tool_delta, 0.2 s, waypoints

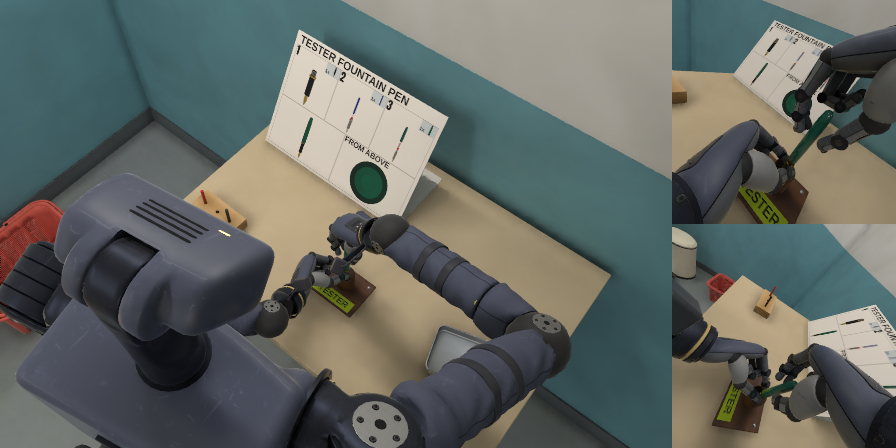R 19 1135 635, 1 100 0, -62 1 79, 18, tips 15 30 124, 24 64 126, 6 63 125, -10 40 66, -21 39 60. L 13 1211 636, 84 50 23, 26 0 -96, 0, tips 15 -36 124, 16 -56 126, 6 -45 62, -11 -43 55, -22 -42 50. Base. Camera 1274, 0 85 53, 100 0 0

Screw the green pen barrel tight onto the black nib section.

R499500499499500467499t500500500i500500500m500500500r500500500l501501500 L500500500t506466483i508535480m500500500r500500500l500500500 B500500500
